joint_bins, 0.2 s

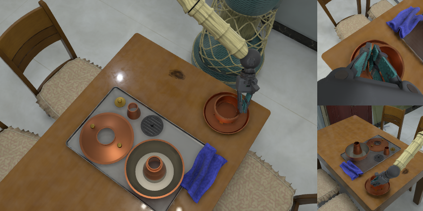R joints 116 20 59 105 66 51 81, 824 87 900, 61 17 -77, 29 -96 1, 6. Torso joints 521. Camera 1480 -109 2181, -39 -12 -91, -31 95 0

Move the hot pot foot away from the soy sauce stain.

127 127 128 128 126 128 130 1 128
